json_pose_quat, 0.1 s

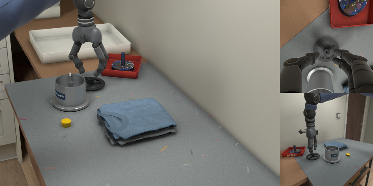R 795 -77 68, 3 -7 -100, 45 -89 7, 40, tips 0 -32 176, 15 30 178, -15 31 178. Camera -198 -1181 776, 67 57 -48, 67 -74 5
{"arm": {"position": [0.795, -0.077, 0.068], "rotation": [0.036, 0.972, 0.234, 0.005], "gripper": 0.040, "thumb": [0.000, -0.032, 0.176], "index": [0.015, 0.030, 0.178], "middle": [-0.015, 0.031, 0.178]}}

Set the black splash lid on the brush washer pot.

{"arm": {"position": [0.795, -0.077, 0.061], "rotation": [0.036, 0.973, 0.230, 0.007], "middle": [-0.015, 0.030, 0.178]}}
